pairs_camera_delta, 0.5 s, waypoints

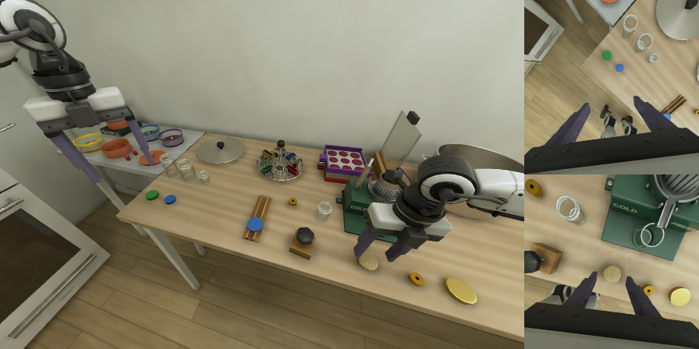R 287 201 447, 0 75 66, 99 10 -11, 68. L -332 -17 420, 0 75 66, 82 -38 43, 103. Base. Head 0 41. Camera 501, 0 -75 -66

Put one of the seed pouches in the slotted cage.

R: position x=+0 y=+29 z=+25 rotation rx=+0.1 ry=+0.0 rz=+0.0 | L: position x=+0 y=+0 z=+0 | base forward=+0 left=+0 turn_left=+0.0
